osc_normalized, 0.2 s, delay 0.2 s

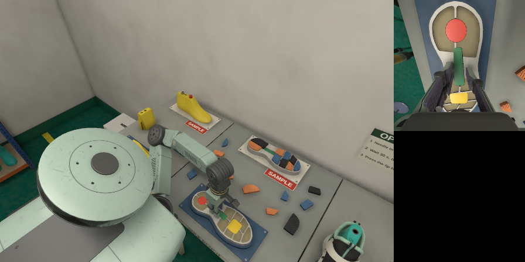R 435 -111 50, 0 0 -100, 100 -4 0, 28. Base. Camera 56 -383 916, 52 50 -69, 67 -74 -3

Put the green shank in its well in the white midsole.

[0.031, -0.001, 0.028, -0.003, -0.117, 0.000, 0.53, 0.000, 0.000, 0.000]
